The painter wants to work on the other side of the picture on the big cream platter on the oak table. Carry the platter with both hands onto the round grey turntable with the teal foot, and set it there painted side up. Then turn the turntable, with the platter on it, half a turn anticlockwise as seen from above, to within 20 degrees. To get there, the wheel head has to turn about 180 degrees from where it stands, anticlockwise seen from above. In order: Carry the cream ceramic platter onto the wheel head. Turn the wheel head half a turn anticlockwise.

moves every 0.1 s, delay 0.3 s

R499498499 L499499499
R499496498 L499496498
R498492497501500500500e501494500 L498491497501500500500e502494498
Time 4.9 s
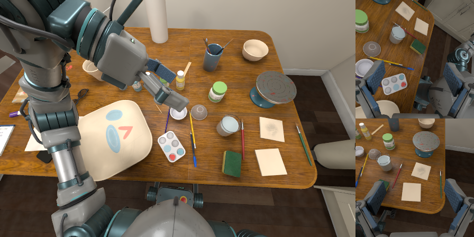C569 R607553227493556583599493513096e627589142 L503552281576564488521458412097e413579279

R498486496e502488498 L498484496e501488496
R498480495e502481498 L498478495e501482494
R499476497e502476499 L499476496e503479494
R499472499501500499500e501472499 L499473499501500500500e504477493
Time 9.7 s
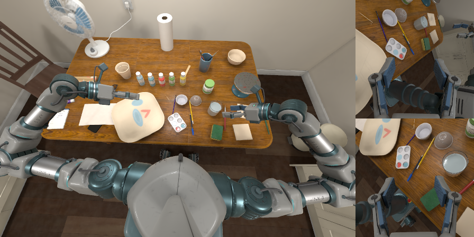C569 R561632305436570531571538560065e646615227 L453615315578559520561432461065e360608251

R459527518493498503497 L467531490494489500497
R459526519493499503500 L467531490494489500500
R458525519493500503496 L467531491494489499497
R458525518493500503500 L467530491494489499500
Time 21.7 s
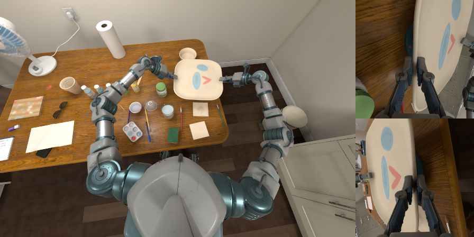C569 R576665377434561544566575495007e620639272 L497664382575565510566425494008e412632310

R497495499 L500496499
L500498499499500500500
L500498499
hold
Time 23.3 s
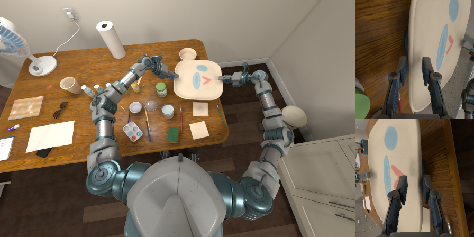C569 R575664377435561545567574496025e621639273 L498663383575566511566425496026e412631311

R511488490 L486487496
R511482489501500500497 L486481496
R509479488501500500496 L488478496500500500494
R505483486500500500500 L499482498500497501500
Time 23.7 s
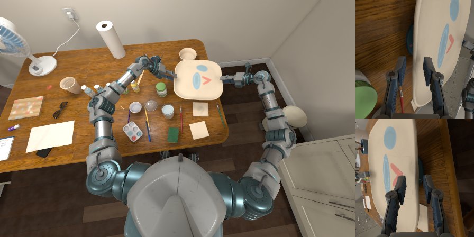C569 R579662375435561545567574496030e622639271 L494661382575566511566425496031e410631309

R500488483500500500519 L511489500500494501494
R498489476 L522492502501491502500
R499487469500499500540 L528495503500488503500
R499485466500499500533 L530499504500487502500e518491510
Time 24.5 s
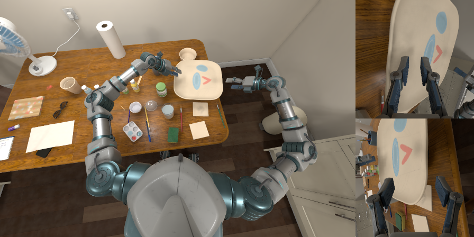C569 R581650357435561545567574497073e634634256 L504654384568569526569428510021e411624312

R497490481 L501514500
R498494490 L496512499
L495509498
R499499499 L497507496
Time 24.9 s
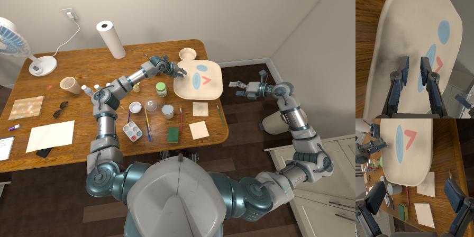C569 R581645345435561546567574496096e639630245 L511660387563570533569430517021e417624315

L498504494500499500500
L500502490
L500501485500498500500
L501500480500497500500
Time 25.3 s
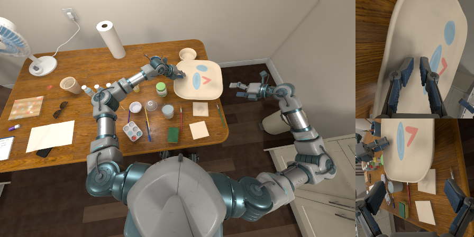C569 R581644343435561545567574496096e640629244 L510663386563570534569429518019e416626314

L502499476500496500500
L506499472500496500500
L510500469500495500500
L517500467499494501500
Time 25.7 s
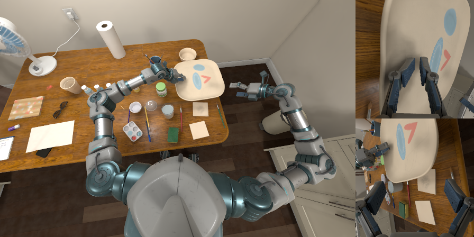C569 R581644343435561545567574496096e640629244 L511663379562570537568429520018e413626312

L524500467499494501500e514501506
L532500471500493500500e524503509
L537500477500493500500e533505510
L540500484499493500500e541506511
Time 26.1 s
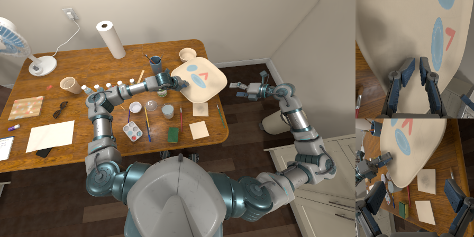C569 R581644343435561545567574496096e640629244 L517663366558570542566430526018e411626312

L542499492499493500500e546505510
L542499500500493500500e549504508
L541498508500493500500e550501505
L537499515500493500500e548500502
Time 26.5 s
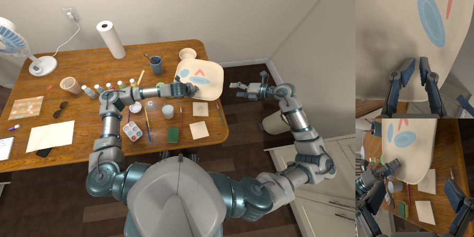C569 R581644343435561545567574496096e640629244 L534663358553570548563430533018e424627316

L533498521501493500500e546498500
L525498525501494500500
L519498526500495500500
L512498524500495500500
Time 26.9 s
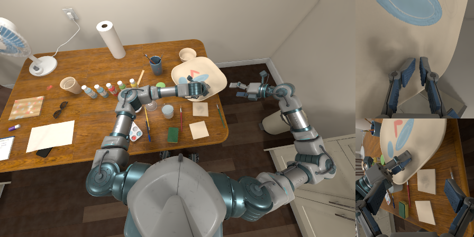C569 R580644343435561545567574496096e639629244 L551664363548570553559430540018e444628318

L507498521501496499500
L504498518501497499500
L501499515500497500500
L500499510500498500500
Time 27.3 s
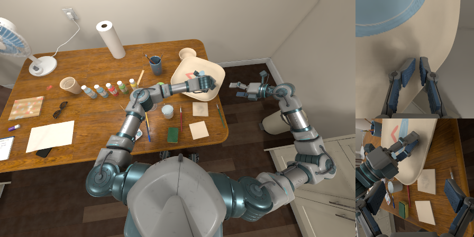C569 R580644343435561545567574496096e639629244 L559663373543570557556430545018e459626317

L499498506
hold
hold
hold
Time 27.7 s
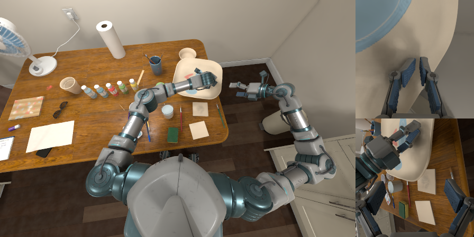C569 R580644343435561545567574496096e639629244 L561664379541570558554430547018e464626316

L498497500
L499495501
L500493501
L500491500
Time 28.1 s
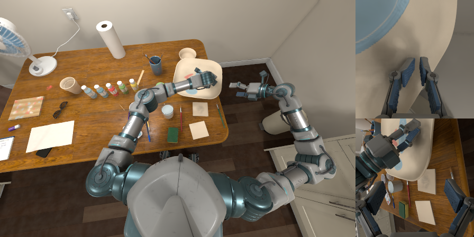C569 R580644343435561545567574496096e639629244 L561663380541570558554430547018e464626316

L500489500
L500489499
L499489499
L497487498500500500507
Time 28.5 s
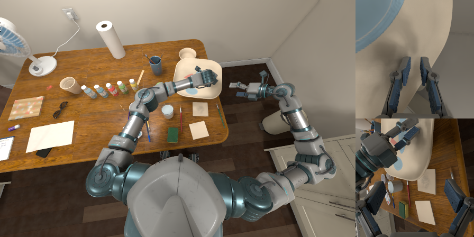C569 R580644343435561545567574496096e639629244 L561661380541570558554430547020e465624316

L491483494
L483480489500500500518
L472480482
L465482477500500500526e462493506
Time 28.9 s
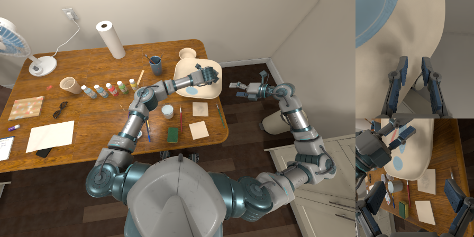C569 R580644343435561545567574496096e639629244 L561656380541570558554430547028e465622316

L462483476e460492504
L461483476500500500531
L461483475
L461483475499500501526
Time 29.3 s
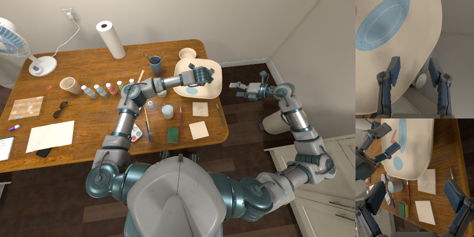C569 R580644343435561545567574496096e639629244 L549648372541570559553429546059e451619319

L462483476
L464484477
L472487481
L481491487e486494497
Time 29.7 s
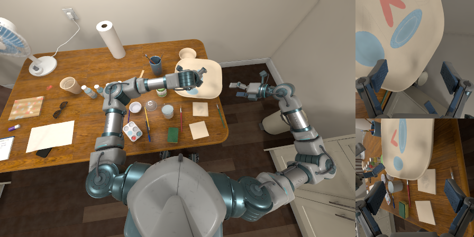C569 R580644343435561545567574496096e639629244 L532641362541569559553429546096e433617319

L490496494e492495498
Le500499500
hold
hold
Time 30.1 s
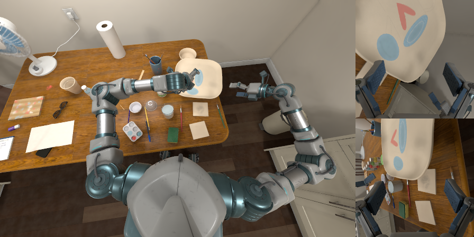C569 R580644343435561545567574496096e640629244 L522636355541570559554429546096e422614317

L499497499
hold
hold
hold
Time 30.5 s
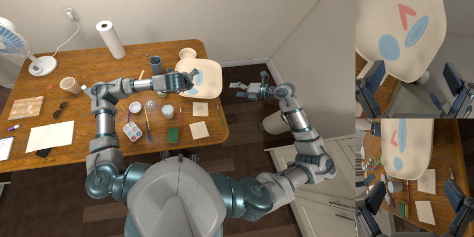C569 R581644343435561545567574496096e640629244 L522636355541570558554430547096e421614316

L499499499
hold
hold
hold
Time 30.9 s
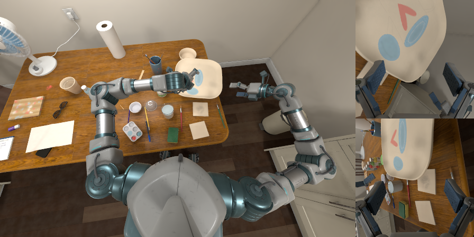C569 R581644343435561545567574496096e640629244 L522636355541570558554430547096e421614316

hold
hold
hold
hold
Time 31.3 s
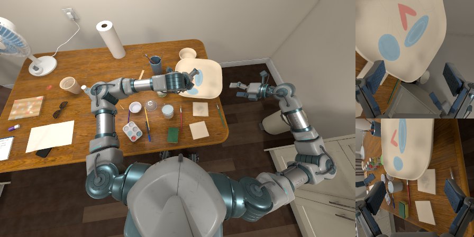C569 R580644343435561545567574496096e640629244 L522636355541570558554430547096e421614316

done
